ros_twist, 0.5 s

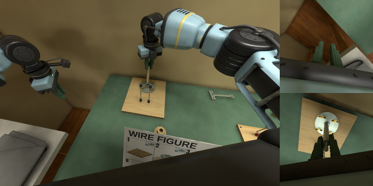R 656 -142 165, -1 0 -100, 16 -99 0, 15. L 538 281 162, -1 0 -100, -99 -17 1, 17. Base. Head -10 52. Camera 202 -13 531, 61 -11 -79, -17 -98 0

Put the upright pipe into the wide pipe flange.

right_twist: {linear: {x: -0.013, y: -0.001, z: -0.010}, angular: {x: 0.00, y: 0.00, z: 0.00}}
right_gripper: {position: 0.000}
left_twist: {linear: {x: 0.000, y: 0.000, z: 0.000}, angular: {x: 0.00, y: 0.00, z: 0.00}}
left_gripper: {position: 0.017}
cmd_vel: {linear: {x: 0.000, y: 0.000}, angular: {z: 0.000}}
head: {pan: 0.00, tilt: 0.00}
